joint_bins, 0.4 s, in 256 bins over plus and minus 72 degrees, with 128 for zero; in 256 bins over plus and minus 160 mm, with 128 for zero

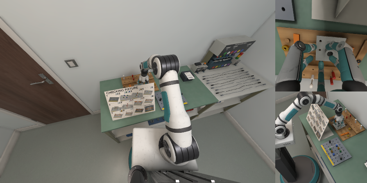R joints -12 50 83 -1 47 -43, 667 126 89, 0 -1 -100, 56 83 -1, 51, tips 0 -34 147, 33 -11 146, 20 27 147, -20 27 147, -32 -10 146. Torso joints 774. Base. Camera 17 188 860, 59 0 -81, 0 -100 0

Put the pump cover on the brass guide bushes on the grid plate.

123 134 122 129 129 130 82 128 128 128 128 128 128 128 128 128 128 128 128 128 128 128 128 128 128 128
